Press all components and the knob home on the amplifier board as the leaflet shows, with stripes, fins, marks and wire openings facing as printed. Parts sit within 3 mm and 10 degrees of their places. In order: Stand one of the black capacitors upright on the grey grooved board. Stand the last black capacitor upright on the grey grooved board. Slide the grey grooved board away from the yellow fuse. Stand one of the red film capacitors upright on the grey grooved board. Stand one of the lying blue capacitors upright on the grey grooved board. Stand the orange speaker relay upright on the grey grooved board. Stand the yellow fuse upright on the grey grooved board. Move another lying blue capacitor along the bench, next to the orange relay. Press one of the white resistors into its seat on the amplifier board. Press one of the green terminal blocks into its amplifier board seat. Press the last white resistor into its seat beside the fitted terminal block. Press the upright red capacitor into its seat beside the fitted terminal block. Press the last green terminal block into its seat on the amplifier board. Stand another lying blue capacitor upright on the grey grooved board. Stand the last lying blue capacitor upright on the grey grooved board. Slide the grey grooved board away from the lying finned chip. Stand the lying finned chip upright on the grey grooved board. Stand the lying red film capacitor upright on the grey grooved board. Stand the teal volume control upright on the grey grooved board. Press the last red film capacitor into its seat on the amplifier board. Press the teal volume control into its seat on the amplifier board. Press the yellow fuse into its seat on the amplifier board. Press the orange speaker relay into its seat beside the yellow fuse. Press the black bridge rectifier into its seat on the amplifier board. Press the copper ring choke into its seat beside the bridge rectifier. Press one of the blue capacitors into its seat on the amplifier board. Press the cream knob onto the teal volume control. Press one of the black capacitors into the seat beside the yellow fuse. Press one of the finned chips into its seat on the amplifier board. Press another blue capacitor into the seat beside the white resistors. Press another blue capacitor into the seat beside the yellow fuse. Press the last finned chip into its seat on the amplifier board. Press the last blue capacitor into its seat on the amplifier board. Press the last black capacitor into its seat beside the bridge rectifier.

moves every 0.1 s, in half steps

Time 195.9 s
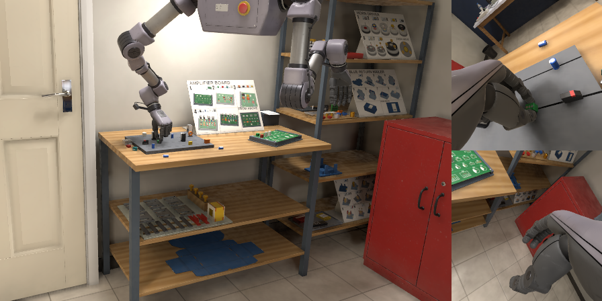C516 R617569704494598479549521584060t515509625i524584626m505584625r486585622l464584610e564554638 L432632750499600501425498567000t514464624i521444625m505456572r489460564l473462558e406525714

Lt504480492i498519491m500500497r500500497l500500498
Lm500500497r500500497l500500498
Lt505481493m500500497r500500497l500500498
Lm500500497r500499497l500500498
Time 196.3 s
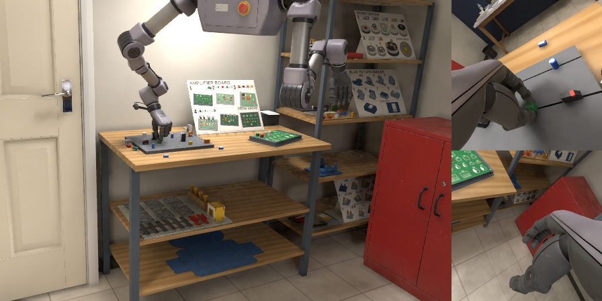C516 R617569704494598479549521584060t515509625i524584626m505584625r486585622l464584610e564554638 L432632750499600501425498567000t513463624i521444625m505456569r489460561l473462555e406525714

hold
Lm500500497r500499498l500499498
L500494500
L500486500t506480493m500500497r500499498l500499498
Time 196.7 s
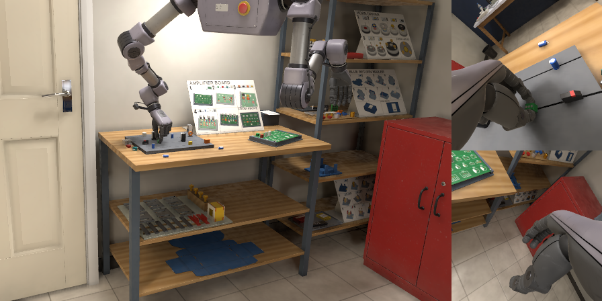C516 R617569704494598479549521584060t515509625i524584626m505584625r486585622l464584610e564554638 L432632750499600501425499567000t513464624i521444625m505456565r488459558l473462553e405524714

L500476500
L499470498
L497466499500498500500m500499499r500499499l500499499
L496464500498496504500
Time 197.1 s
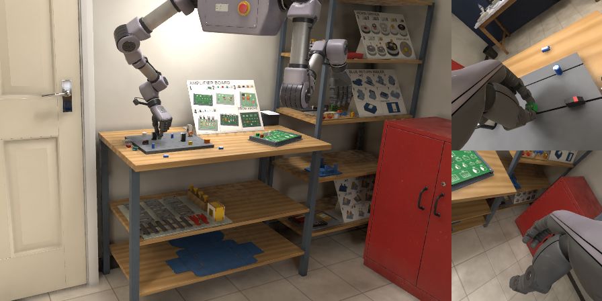C516 R617569704494598479549521584060t515509625i524584626m505584625r486585622l464584610e565554638 L431625750499600502425498566000t514463624i521444625m505456563r488458556l472461551e400517716

L490462499492486510500
L485466498485474518500
L475476496479462527500
L472486496474452534500
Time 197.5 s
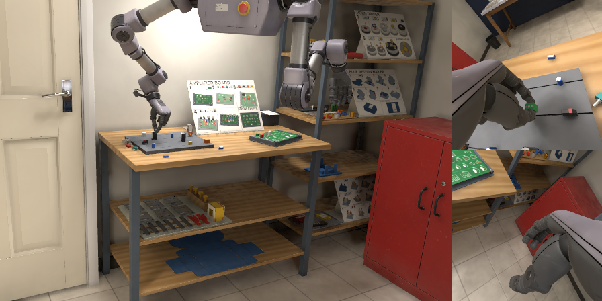C516 R616569704494598479549521584060t515509625i524584626m505584625r486585622l464584610e565554638 L428619749487599491416494553000t514463624i521444625m505455563r488457555l472460551e396509721

L466488494470440543500
L466486497469434549500
L464484498468428552500
L468482501469426553500
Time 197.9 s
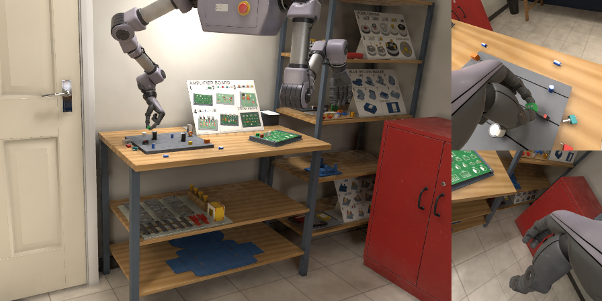C516 R617569704494598479549521584060t515509625i524584626m505584625r486585622l464584610e564554638 L420615747469585459405472514000t514463624i521444625m505455563r488457555l472460551e396508723

L472482503473424556500
L475484505475426557500
L477484509478424557500
L481486511482424555500t507480492l500499500
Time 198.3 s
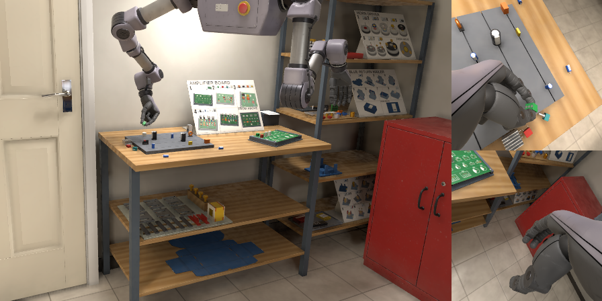C516 R617569704494598479549521584060t515509625i524584626m505584625r486585622l464584610e564554638 L415611746469564430422440480000t514463624i521444625m505455563r488457555l472460551e395507725

L481486516484424556500
L481490516486426555500
L485492518490434550500
L487494517492444542500
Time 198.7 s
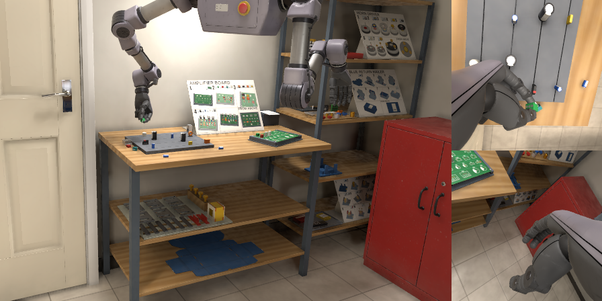C516 R616569704494598479549521584060t515509625i524584626m505584625r486585622l464584610e564554638 L412608749494545411475413457000t515464624i521444625m505455563r488457555l472459551e395505727

L489496513496456533500
L492498510498468524500
L496498505499482514500
hold
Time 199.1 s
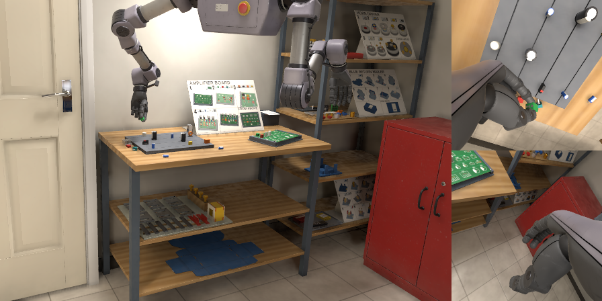C516 R617569704494598479549521584060t515509625i524584626m505584625r486585622l464584610e564554638 L410607751508543410502410457000t515464624i521444625m505455563r488457555l472459551e395504728

hold
L500500500500500500500
hold
B500500496
B500500489
B500500480
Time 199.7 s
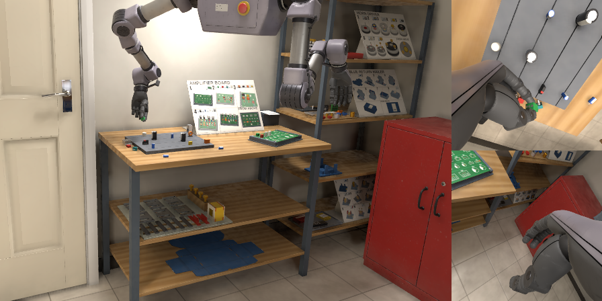C516 R617569703494598479550521584060t515509625i524584626m505584625r486585622l464584610e564554638 L411607753507543410502410457000t515464624i521444625m505455563r488457555l472459551e396504730

B500500472
B500500464
B500500457
B500500449
